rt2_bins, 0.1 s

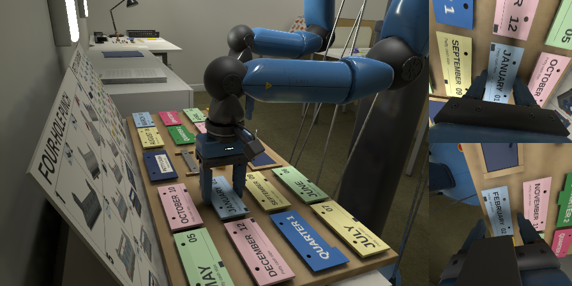R 296 -167 67, 0 1 -100, 100 0 0, 71. L 471 168 37, -1 0 -100, 100 -1 -1, 55. Base. Camera 667 635 372, -32 -85 -41, -94 34 3

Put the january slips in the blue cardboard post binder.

0 128 128 128 128 128 128 62 127 126 140 128 128 128 122 128 128 128
